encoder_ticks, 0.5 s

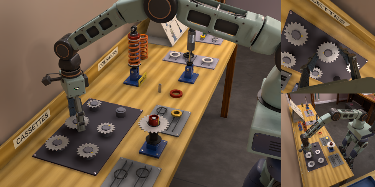R joints -4 70 -1 55 0 55 -44, 684 33 36, 0 -1 -100, 73 -68 1, 85. Torso joints 429. Base. Camera 68 949 806, 32 -79 -53, -93 -38 0
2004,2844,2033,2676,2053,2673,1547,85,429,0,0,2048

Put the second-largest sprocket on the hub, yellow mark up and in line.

2008,2778,2043,2746,2045,2668,1513,80,429,0,0,2048
